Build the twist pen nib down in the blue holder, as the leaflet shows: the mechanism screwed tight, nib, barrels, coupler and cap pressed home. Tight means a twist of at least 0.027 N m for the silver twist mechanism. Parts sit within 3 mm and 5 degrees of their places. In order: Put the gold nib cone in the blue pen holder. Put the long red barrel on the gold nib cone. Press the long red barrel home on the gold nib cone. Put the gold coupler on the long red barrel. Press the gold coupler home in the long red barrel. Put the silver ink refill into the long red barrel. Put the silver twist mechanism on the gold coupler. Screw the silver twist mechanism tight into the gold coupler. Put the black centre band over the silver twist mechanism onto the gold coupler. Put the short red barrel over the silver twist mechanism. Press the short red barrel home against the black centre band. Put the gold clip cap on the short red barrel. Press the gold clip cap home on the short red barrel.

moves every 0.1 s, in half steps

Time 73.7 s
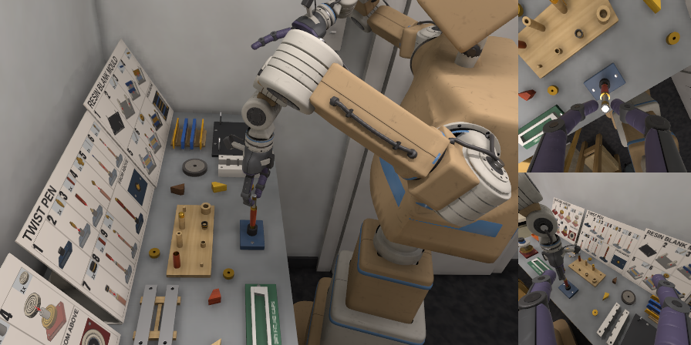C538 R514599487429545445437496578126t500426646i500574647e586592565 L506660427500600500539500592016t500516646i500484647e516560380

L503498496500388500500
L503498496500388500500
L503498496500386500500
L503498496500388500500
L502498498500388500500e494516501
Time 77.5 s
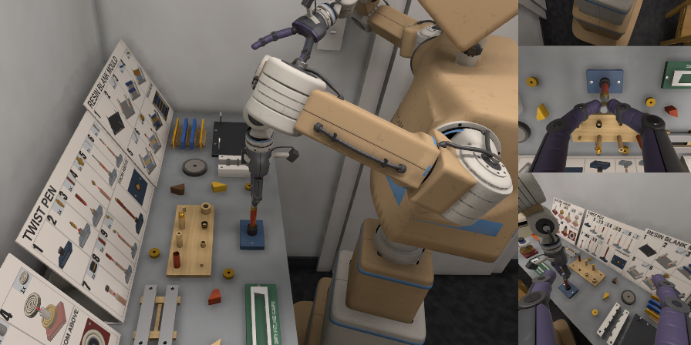C538 R514599487429545445437496578126t500426646i500574647e587592565 L506660427500600500498500400007t500511646i500488646e512568378

L503498496500612500500
L502498498500612500500
L502498498500612500500e512480512
L503498496500612500500
L503498496500614502500
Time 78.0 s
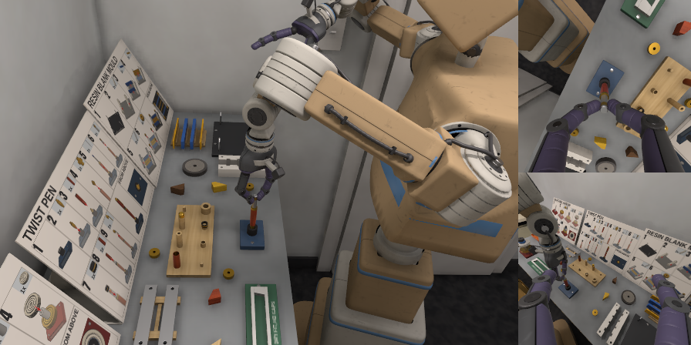C538 R514599487429545445437496578126t500426646i500574647e586592565 L506660427500600500413500451007t500511646i500488646e515562380

L501498496502614500500
L501498496500612500500e514480513
L501498496500612500500e510486512
L502498498500612500500
L502498498502612500500e498504500
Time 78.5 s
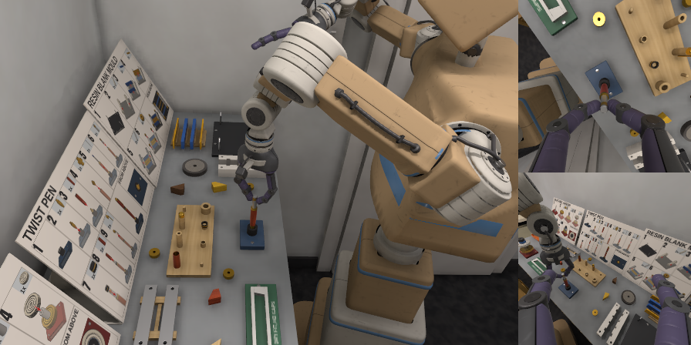C538 R514599487429545445437496578126t500426646i500574647e586592565 L506660427500600500414500551007t500511646i500488646e518558383

L502498498502614502500
L503498496500612502500e498504502
L503496496500612500500
L500498498500612500500e498504500
L500498498500612500500
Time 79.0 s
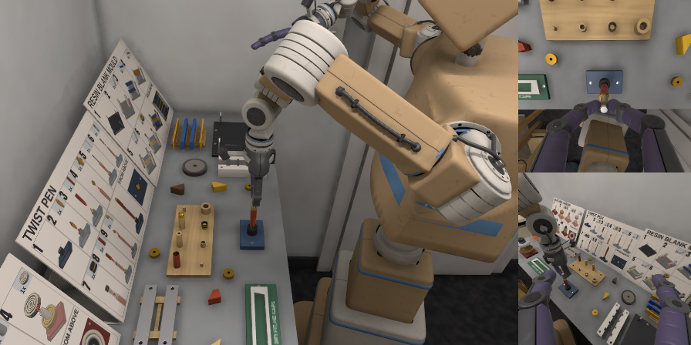C538 R514599487429545445437496578126t500426646i500574647e587592565 L506660427500600500502500600007t500511646i500488646e518558382

L503498496500612500500e500502502
L503498496502612500500e496506499
L503498496502612500500e498504500
L500496498500612500500e498506502
L500496498500610502500
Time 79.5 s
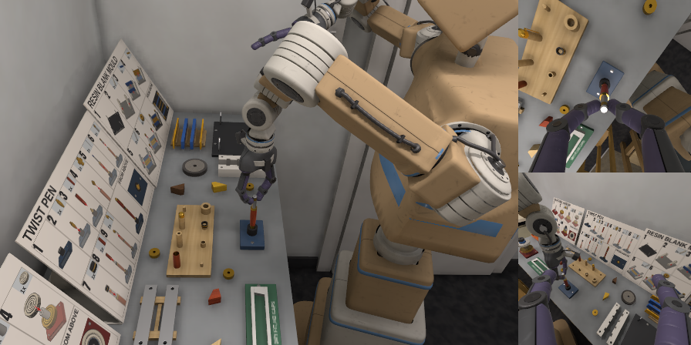C538 R514599487429545445437496578126t500426646i500574647e586592565 L506660427500600500587500549007t500511646i500488646e518558382

L502498498500604500500t500496499i500506498
L503498496500568500500t500499499i500502499
Lt500501500i500499500
Lt500503500i500497500
Lt500503500i500496500
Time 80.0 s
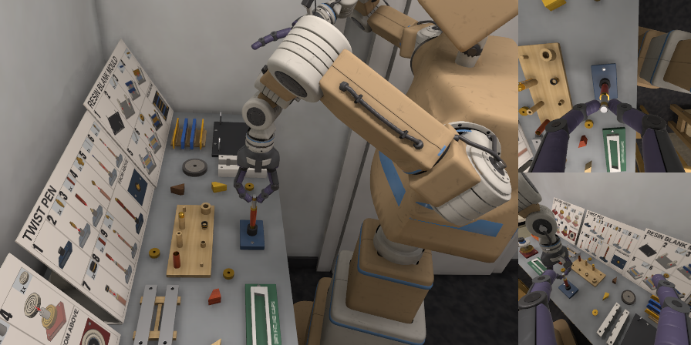C538 R514599487429545445437496578126t500426646i500574647e586592565 L506660427500600500600500500010t500513646i500486647e519556383

Lt500503500i500497500
Li500499500
hold
L502496498500492500500t500501500
L502496498500454500500
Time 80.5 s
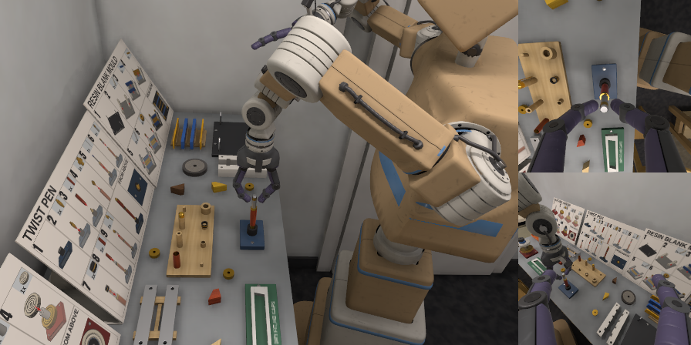C538 R514599487429545445437496578126t500426646i500574647e586592565 L506660427500600500600500507016t500516646i500484647e519556383

L502498498500412500500
L501498496500392500500
L501498496500388500500
L503498496500388500500
L502498498500388500500
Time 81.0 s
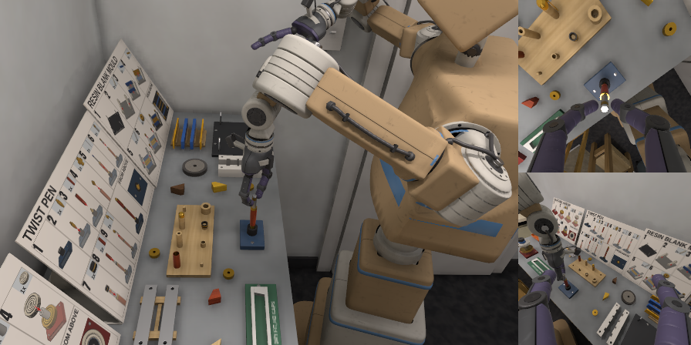C538 R514599487429545445437496578126t500426646i500574647e586592565 L506660427500600500549500587016t500517646i500484647e516561380

L502498498500386500500
L503498496500386500500
L503498496500388502500
L503498496500388500500e494518501
L502498498500386500500
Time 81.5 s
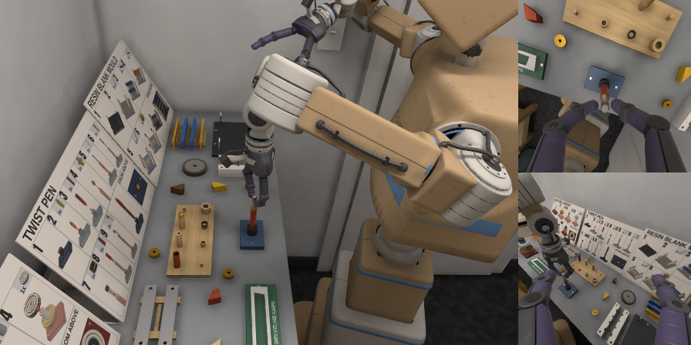C538 R514599487429545445437496578126t500426646i500574647e587592565 L506660427500600500448500585016t500517646i500484647e513567378

L502498498500386500500
L503498496500388500500
L503498496500388500500e499506504
L502498498500388500500
L502498498500386500500e503496507
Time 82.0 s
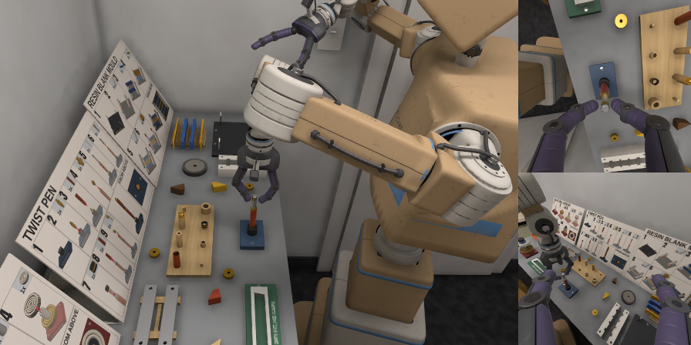C538 R514599487429545445437496578126t500426646i500574647e586592565 L506660427500600500400500497016t500517646i500484647e511570377

L501498496500386500500
L501498496500390500500e500502502
L503498496500388498500e500502502
L502498498500390500500e502496502
L502498498500388500500e501500504
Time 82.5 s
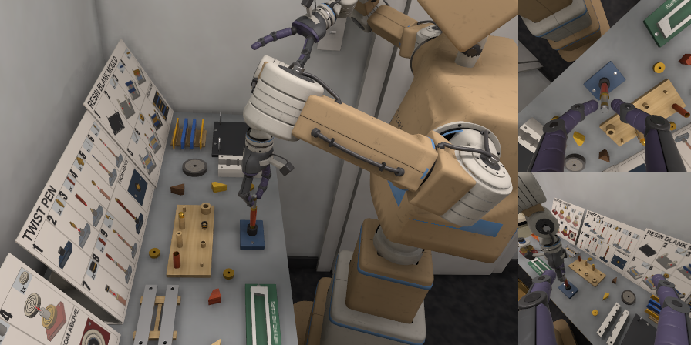C538 R514599487430545445437496578126t500426646i500574647e586592565 L506661427500600500451500413016t500517646i500484647e512570378

L503496496500388500500e498506500
L503496496502386500500e500500500
L503498496502386500500
L502498498500386500500e501500504
L500498498500396500500
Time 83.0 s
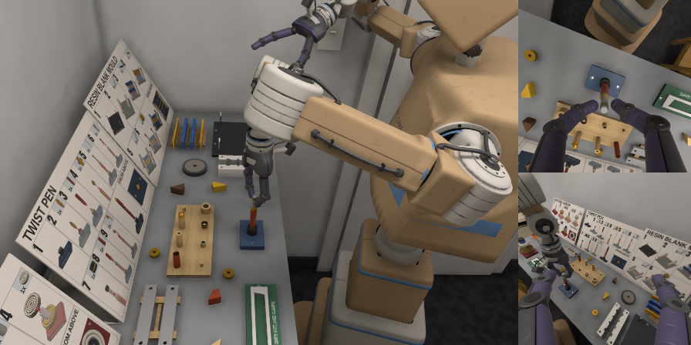C538 R514599486429545445437496578126t500426646i500574647e586592565 L506660427500600500552500414016t500517646i500484647e512570377

L500498498500434500500
hold
L503498496
hold
Lt500494500i500505500
hold
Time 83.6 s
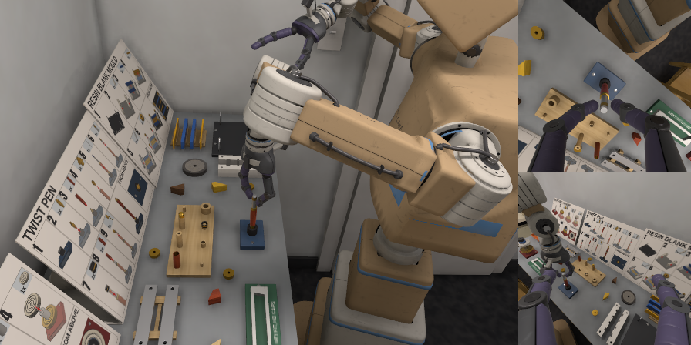C538 R514599487429545445437496578126t500426646i500574647e586592565 L506660427500600500567500426014t500515646i500485647e511571377

L500498498t500494500i500505500
Lt500498499i500502499
Lt500490495i500514493
Lt500481490i500527485
Lt500476486i500534479
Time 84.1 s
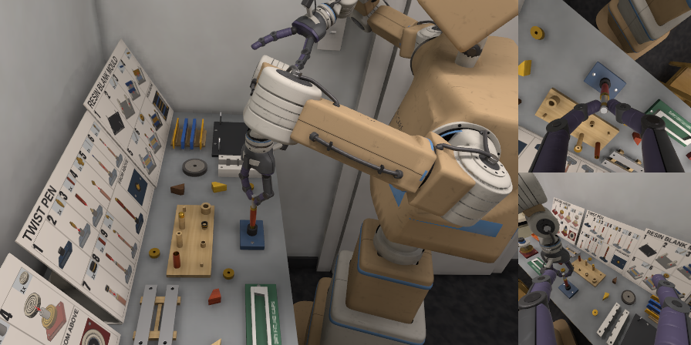C538 R514599487429545445437496578126t500426646i500574647e586592565 L506661427500600500567500426005t500511646i500489646e511571377

Lt500477487i500533480
L503498496502506500500
L503498496500544500500t500483492i500525487e504488503
L503498496500586500500t500489495i500517492
L503498496500608500500
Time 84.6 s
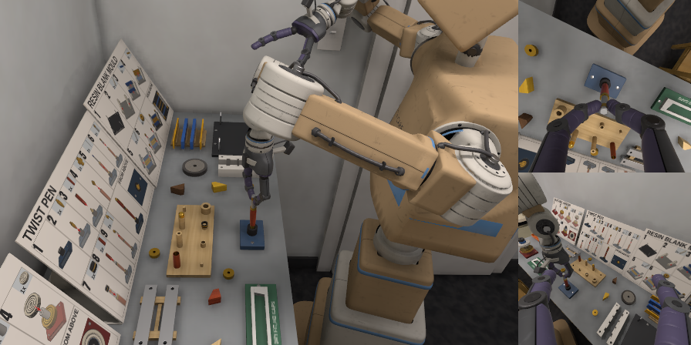C538 R514599487429545445437496578126t500426646i500574647e587592565 L506661427500600500539500408005t500510645i500489646e512569378

L503498496500610500500t500486493i500520490e509480508
L502498498500610500500t500484492i500524488
L502496498500608500500t500481491i500527486
L501496496500610500500t500479489i500530483
L501498496500612500500t500477487i500532480e512478510
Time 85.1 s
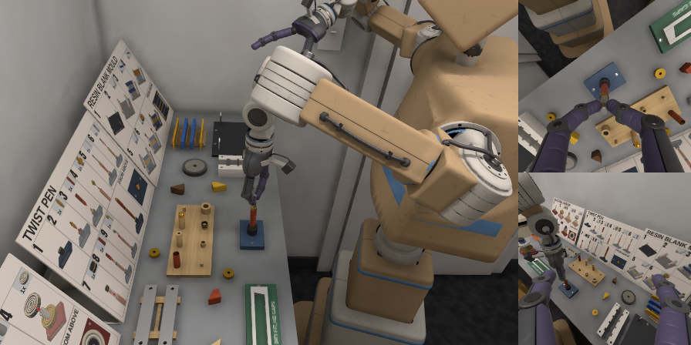C538 R514599487429545445437496578126t500426646i500574647e587592565 L506661427500600500443500418004t500510645i500489646e514564379

L503498496502610500500i500533480
L502496498502612500500
L502496498500608502500
L502496498500610502500e516480515
L503496496500610500500e508490510
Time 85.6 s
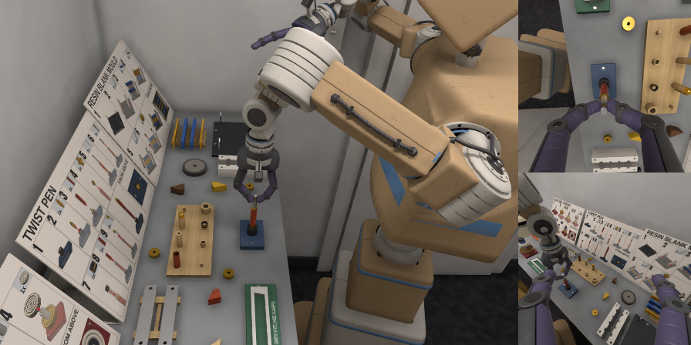C538 R514599487429545445437496578126t500426646i500574647e586592565 L506661427500600500400500507004t500510645i500489646e518559382

L503496496500608500500
L501496496502610500500e500502502
L500496498502610500500
L500496498500610500500e498504502
L502496498500602502500t500483491i500525486
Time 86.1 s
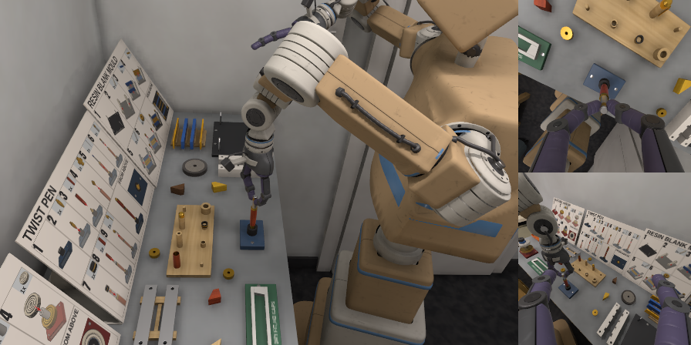C538 R514599486429545445437496578126t500426646i500574647e586592565 L506661427500600500453500588004t500510645i500489646e518558382

L503498496500566502500t500494498i500509497
L503498496500526500500t500501500i500499500
Lt500503500i500497500
Lt500504500i500496500
hold
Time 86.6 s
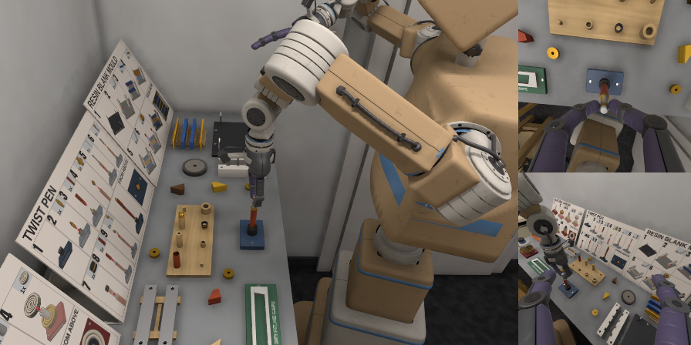C538 R514599487429545445437496578126t500426646i500574647e586592565 L506661427500600500481500598011t500513646i500486646e518557383

Lt500503500
Lt500503500
L503498496500492500500i500499500
L503498496500456500500i500499500
L502496498502418500500t500501500
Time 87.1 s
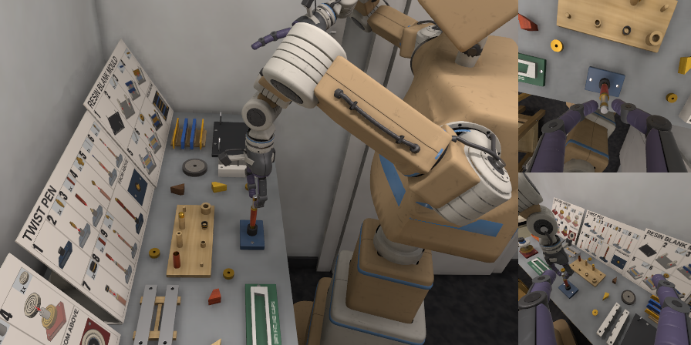C538 R514599487429545445437496578126t500426646i500574647e586592565 L506661427500600500460500592017t500517646i500483646e518558382

L500496498502400500500
L501498496500398500500i500499500
L503498496500396500500
L502498498500396500500e492518499
L502498498500394500500
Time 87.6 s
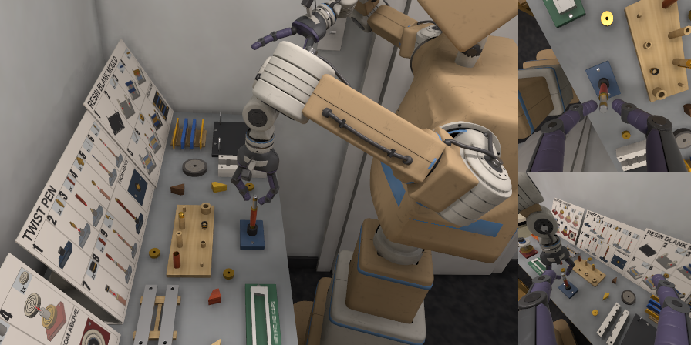C538 R514599487429545445437496578126t500426646i500574647e587592565 L506661427499600500402499520019t500518646i500483646e514563379

L503498496500394500500
L503498496500394500500
L501498496500404498500
L502498498500440498500
L502498498500478500500
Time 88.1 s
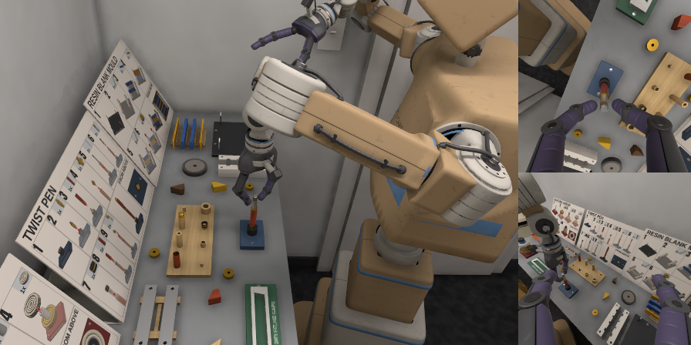C538 R514599487429545445437496578126t500426646i500574647e586592565 L506661427500600500415500447019t500518646i500482646e512568378

hold
hold
L503480496t500504500i500497500
L498462498500498500500e509472496
L478456498503492505500
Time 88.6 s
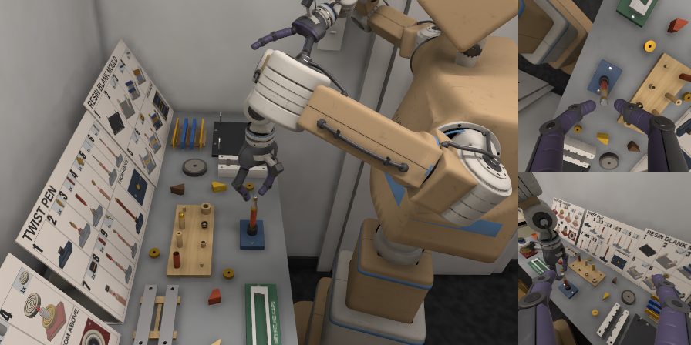C538 R514599487429545445437496578126t500426646i500574647e586592565 L505656427499600501416500445025t500521646i500480646e513565377

L455466500508484510500
L435500502514478513500i500499500
L422536502516474515500
L422558502517472517500
L433564502517472517500
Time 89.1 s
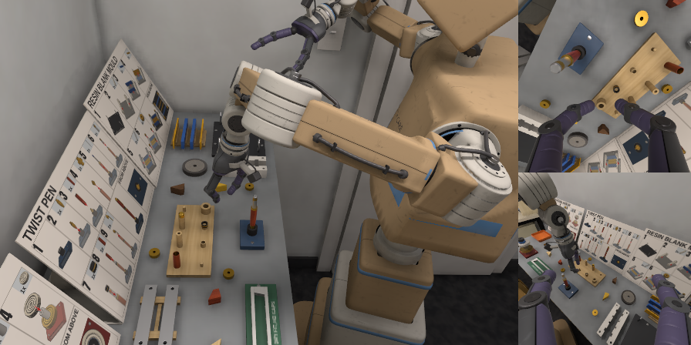C538 R514599487430545446437496578126t500426646i500574647e586592565 L486662429486598512430498428026t500522646i500479646e511570373

L447564500516474515500
L459562501514478515500
L471556501512480512500
L484546499510486510500e494536497
L492534497507492507500
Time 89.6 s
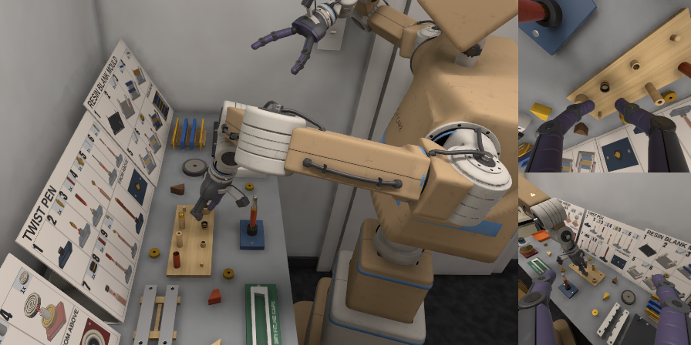C538 R514599487429545445437496578126t500426646i500574647e587592565 L477677430474595518444500417026t500522646i500479646e508583371

L500522498
L503512496
hold
hold
hold
L502506498
